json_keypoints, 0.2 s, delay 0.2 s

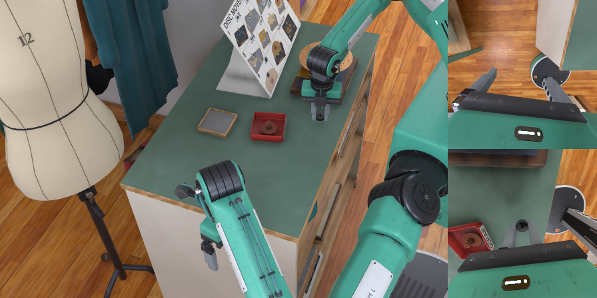R 448 -116 46, -1 0 -100, -92 -40 1, 25. L 348 489 224, 0 0 -100, 0 -100 0, 110. Base. Camera -75 965 1209, 44 -52 -73, -82 -57 -9
{"right": {"points": [449.3, -115.7, 165.7, 469.2, -107.0, 45.5, 427.6, -125.0, 45.9]}, "left": {"points": [348.3, 489.0, 343.6, 348.0, 423.7, 223.8, 348.0, 553.7, 223.5]}, "base": [0.0, 0.0, 0.000]}

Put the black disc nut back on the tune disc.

{"right": {"points": [480.2, -183.7, 225.2, 484.9, -175.7, 105.1, 474.3, -192.7, 105.2]}, "left": {"points": [348.0, 488.5, 343.9, 347.8, 423.4, 224.0, 347.9, 553.4, 223.9]}, "base": [0.1, 0.1, 0.000]}
